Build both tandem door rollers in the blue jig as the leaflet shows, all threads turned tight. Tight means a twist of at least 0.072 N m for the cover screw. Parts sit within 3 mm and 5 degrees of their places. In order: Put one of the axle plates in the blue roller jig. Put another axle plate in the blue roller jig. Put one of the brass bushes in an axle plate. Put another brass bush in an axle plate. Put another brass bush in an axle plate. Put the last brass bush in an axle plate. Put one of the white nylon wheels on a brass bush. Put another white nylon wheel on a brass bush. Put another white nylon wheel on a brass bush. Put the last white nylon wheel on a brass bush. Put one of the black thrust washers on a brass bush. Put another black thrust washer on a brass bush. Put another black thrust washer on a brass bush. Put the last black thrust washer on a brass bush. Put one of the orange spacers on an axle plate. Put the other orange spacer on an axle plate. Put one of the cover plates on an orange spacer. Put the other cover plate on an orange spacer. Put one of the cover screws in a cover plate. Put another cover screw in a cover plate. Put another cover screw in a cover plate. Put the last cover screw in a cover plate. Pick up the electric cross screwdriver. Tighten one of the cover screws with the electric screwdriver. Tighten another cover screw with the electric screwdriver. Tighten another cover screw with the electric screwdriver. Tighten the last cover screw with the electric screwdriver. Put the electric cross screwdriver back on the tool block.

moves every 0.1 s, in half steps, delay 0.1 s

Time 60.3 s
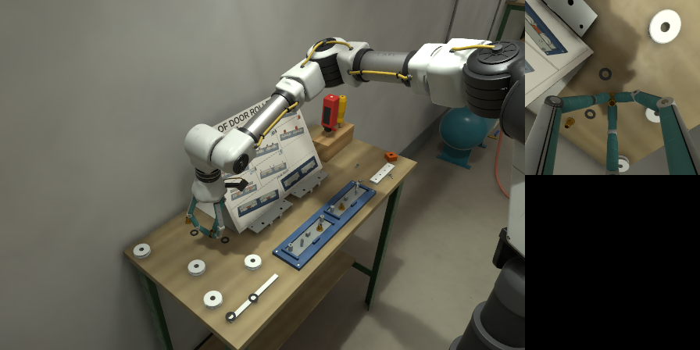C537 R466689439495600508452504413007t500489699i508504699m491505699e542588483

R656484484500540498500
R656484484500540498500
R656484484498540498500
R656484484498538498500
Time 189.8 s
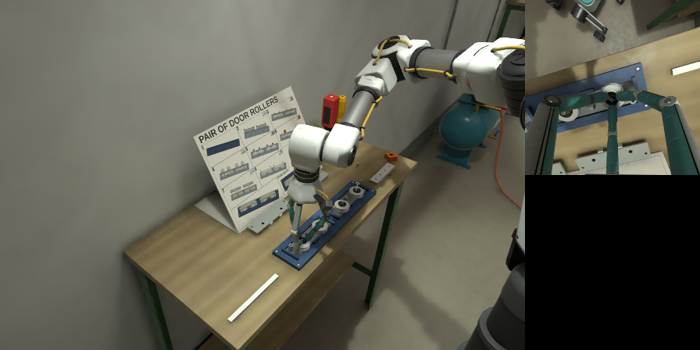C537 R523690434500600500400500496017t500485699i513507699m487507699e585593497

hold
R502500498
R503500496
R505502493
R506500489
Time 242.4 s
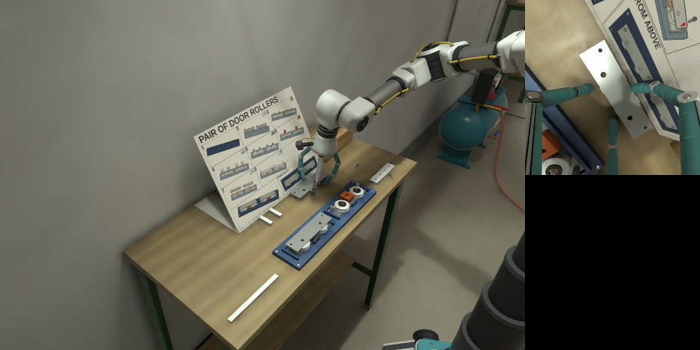C537 R539697500490599509520493598066t500460700i534520700m466520699e628610534

R525498477i499500500
R519498482500498500500
Ri497499500
R505494495
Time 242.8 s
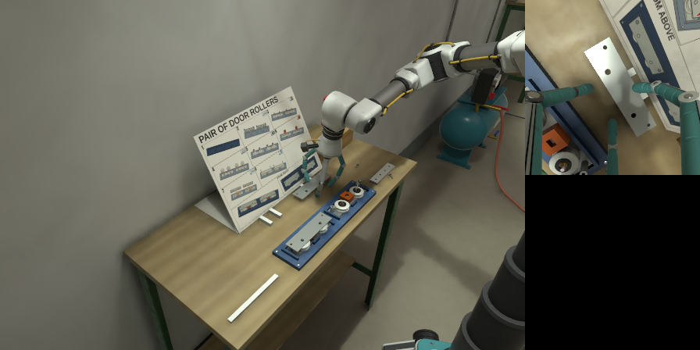C537 R542697497489599509520493598067t500460700i536521700m466520699e629610534

R500490498500500500500i497498499
Ri497498499
hold
R500494498i501500500
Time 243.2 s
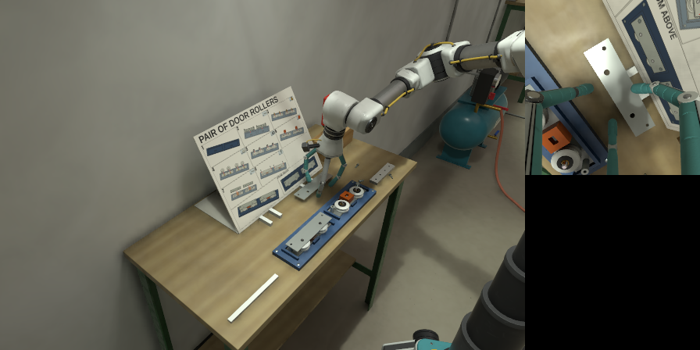C537 R543696497489599509520493598065t500460700i533519699m466520699e630610534

hold
hold
hold
R493494505493500491500
R486492512486500484500
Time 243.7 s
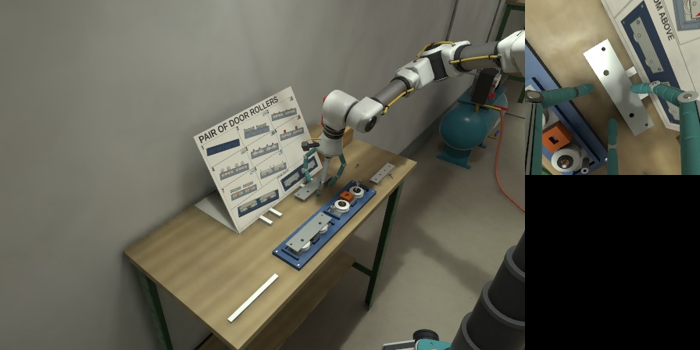C537 R543696497490599509520493598066t500460700i534519699m466520699e629610534

R482496516484500482500
R484502512486500484500
R493508507
R498508502495500495500
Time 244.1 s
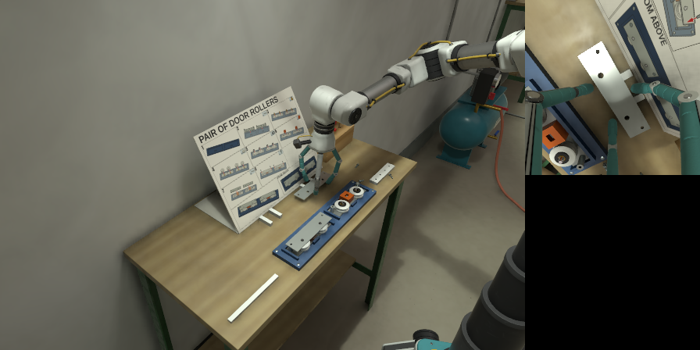C537 R541696499499600502520499598066t500460700i534519699m466520699e626609533

R500506500
hold
hold
hold
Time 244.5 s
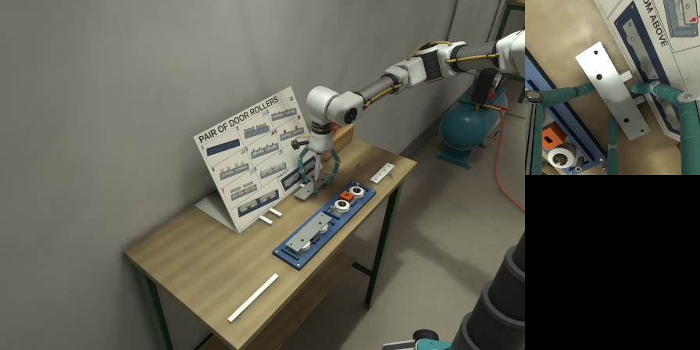C537 R540697499500600500520500598066t500460700i534519699m466520699e625609533

hold
Rt500505500i496498501m504497500
hold
Rt500506500i496498500m504497500
Rt500506500i495497500m504498500
Rt500506500i495497500m505498500
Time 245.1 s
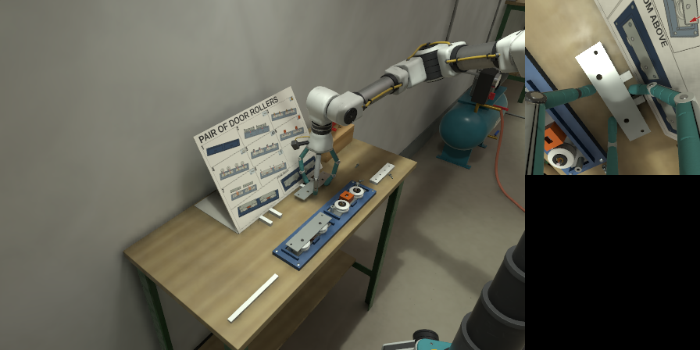C537 R540697499500600500520500598057t500465700i530517700m470517700e625609533

Rt500499500i499500500m505498500
Rm505498500
Ri500500499
Rm505498500
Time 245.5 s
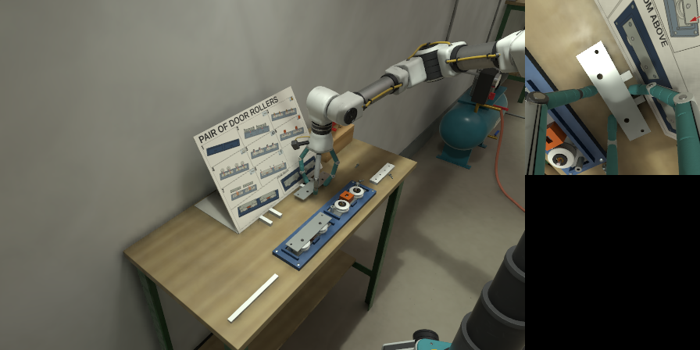C537 R540697499500600500520500598053t500467700i530517700m473515700e625609533

Rt500503499i496498499m503499499
Rt500508498i490495498m508496497
Rt500511497i485492497m513493496
hold
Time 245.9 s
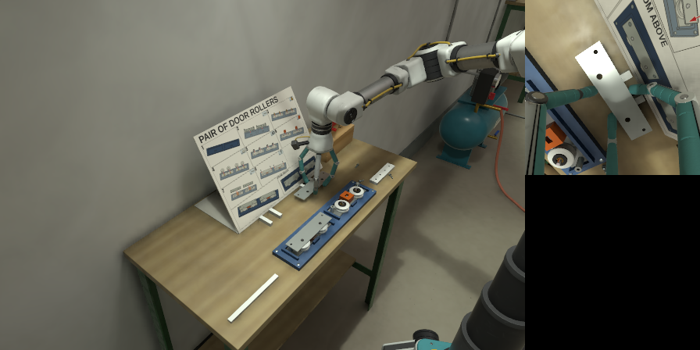C537 R540697499500600500520500598049t500469699i530517699m476513699e625609533

Rm510497498
Rm508501499
hold
hold
R507478493i486491497m509502498
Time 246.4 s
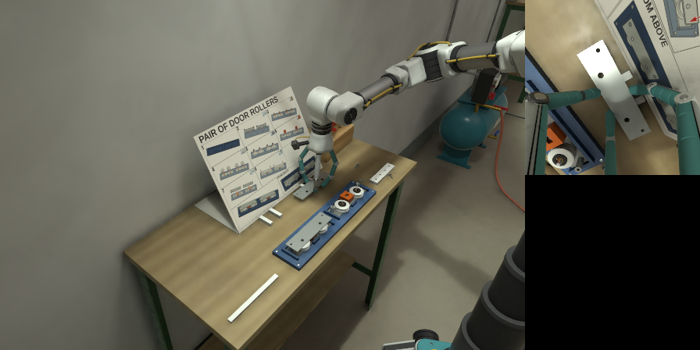C537 R540697499500600500520500598043t500473698i530517700m479508698e625609533

R514460486
R535444467e518476519
R558438448e527476522
R579444431i485492497m508498498e535480523
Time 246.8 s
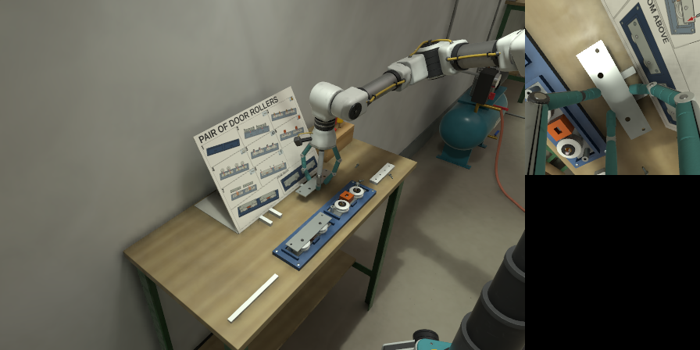C537 R543692497500600500520500598043t500474698i531517700m480509698e626608534

R592454420e537486522
R597472417
R593488418
R572504436m508501498
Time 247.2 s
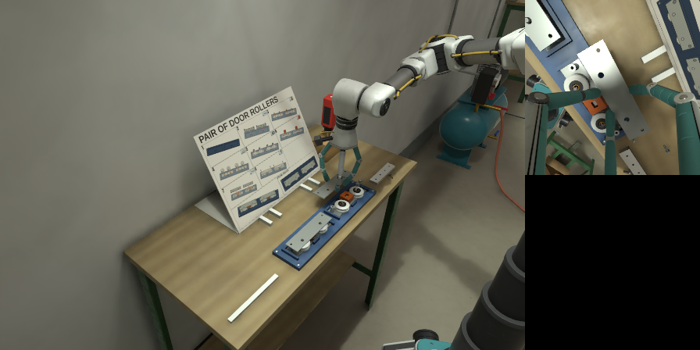C537 R556686485499600500520500598042t500474698i530517700m480507698e631605537

R551516455i486491497
R528516474
hold
hold
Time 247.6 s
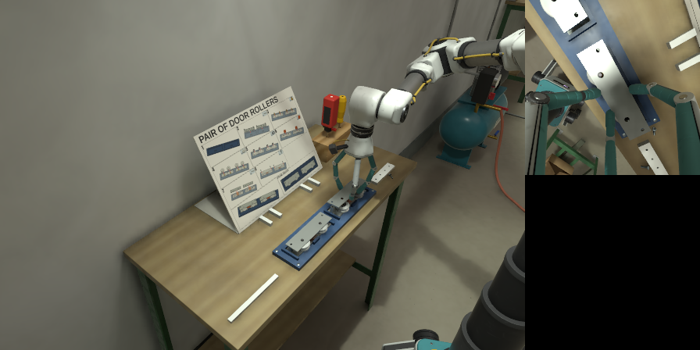C537 R564688479500600500520500598042t500474698i530517700m480508698e634607537

hold
Ri486491496m508502498
hold
hold
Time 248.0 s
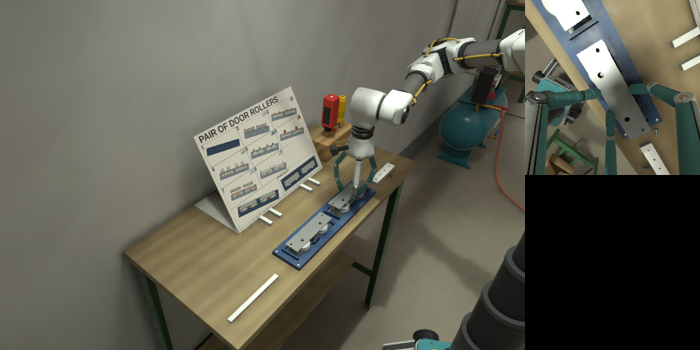C537 R564688478500600500520500598042t500474698i531517700m480508698e634608537

R500498500502498500500
R500500500504496501500
R500502500
R500504498
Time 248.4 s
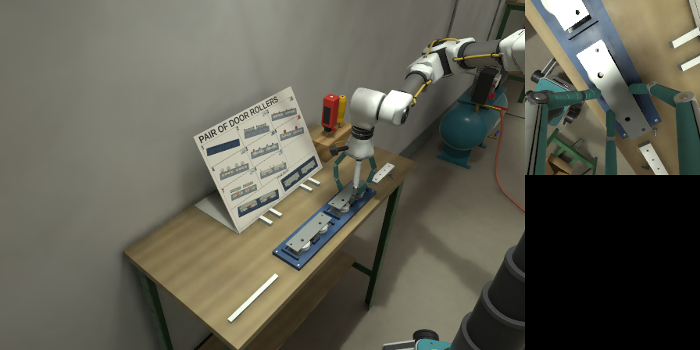C537 R564689478500600501518499598043t500474698i531517700m480508698e634608537

R500504498
R500506498
hold
hold
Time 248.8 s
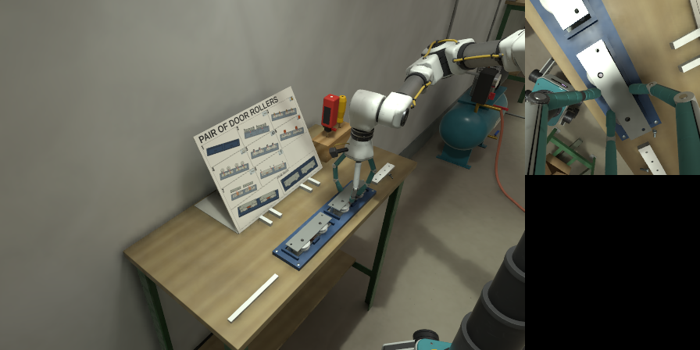C537 R564690479500600501518499598043t500474698i531517700m480508698e633608536

hold
hold
R502500498
R502502498
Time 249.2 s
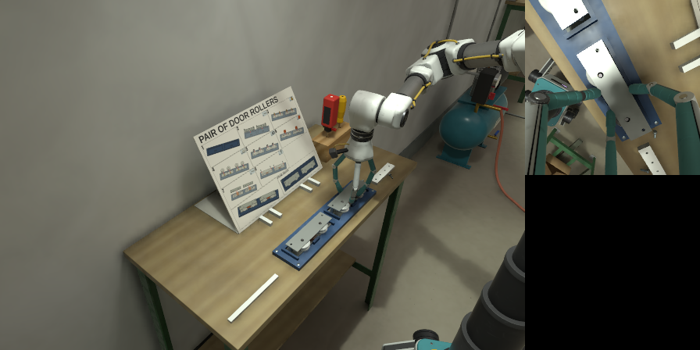C537 R564690479500600501518499598042t500474698i531517700m480508698e633609536

R502504498
R502504498
R502504498
hold
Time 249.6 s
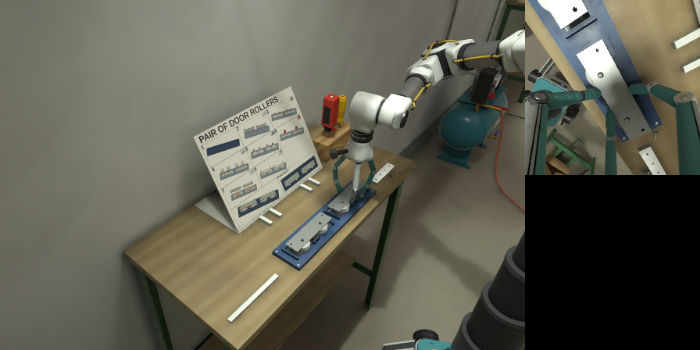C537 R564691479500600502518499598042t500474698i531517700m480508698e634609536

hold
hold
Rt500502500i493496499m504501500
Rt500499500i500500501m500500501
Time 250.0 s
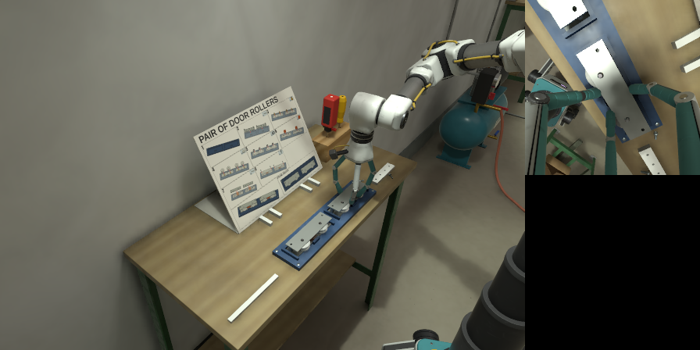C537 R564691479500600502518499598043t500474698i531517700m480508698e634609536

Ri501500500m499500500
Rt500498500i501500500m499501500
Rt500498500i501501499m498502499
Rt500497500i502501500m498502500
Rt500491501i505503500m490508501
Ri503502500m490508501
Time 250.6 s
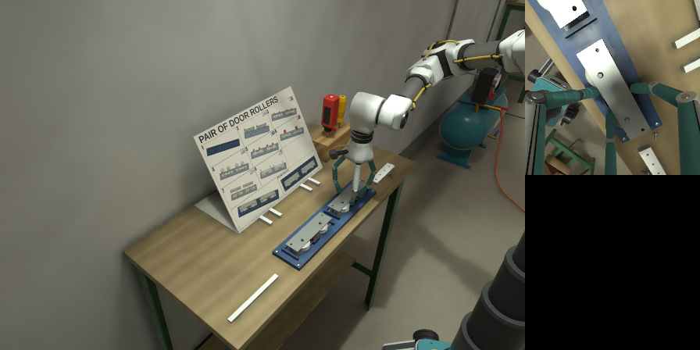C537 R564692479500600502518499598050t500470698i534518700m476510698e634609536

Ri500501500m492507501
Rt500498501i497499500
Rm499502501
Rm500502500
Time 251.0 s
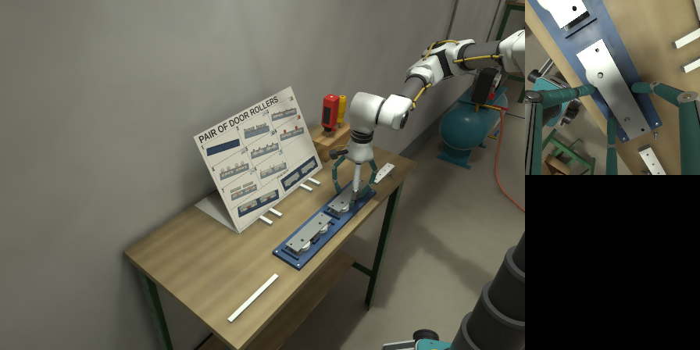C537 R564691479500600502518499598064t500462699i535520700m467517699e634609536

R500492498m500502500
R500482498m500502500
R500474498
R503468496
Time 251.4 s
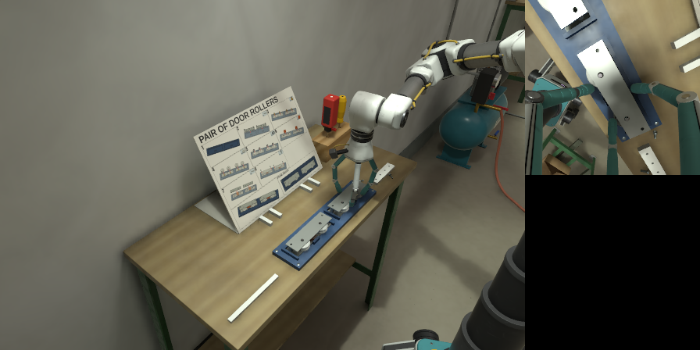C537 R564690479500600501518499598064t500462700i534519700m467519699e634609536

R503472496
Rm500499500
R500490498
hold
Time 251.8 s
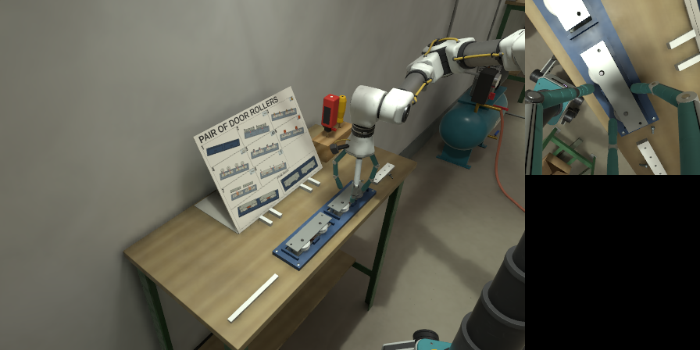C537 R564687479500600502518499598064t500462700i534519700m467519699e634608537

hold
hold
R512496514502490502500t500503500i497498499m502499500
R521494535503476505500t500509500i492496499m507496500
R539494564505458509500t500512500i489494500m510494500
